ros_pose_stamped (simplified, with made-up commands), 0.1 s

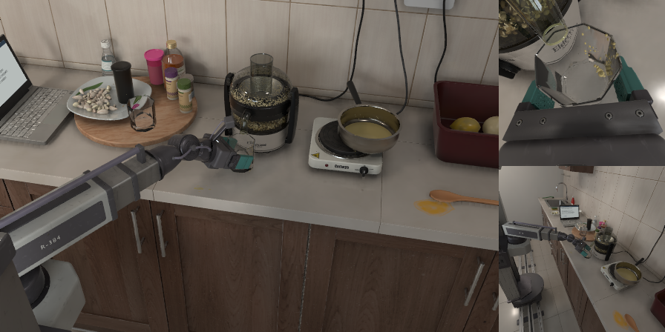R 588 -386 944, 60 -65 -47, -73 -68 0, 78. Base. Camera -596 -655 1892, 76 15 -63, 20 -98 0
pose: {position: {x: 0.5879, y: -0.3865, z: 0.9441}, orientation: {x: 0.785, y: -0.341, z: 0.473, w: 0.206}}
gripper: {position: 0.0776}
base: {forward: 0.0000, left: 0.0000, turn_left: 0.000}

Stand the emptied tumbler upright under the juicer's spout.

pose: {position: {x: 0.5879, y: -0.3865, z: 0.9431}, orientation: {x: 0.785, y: -0.341, z: 0.473, w: 0.206}}
gripper: {position: 0.0936}
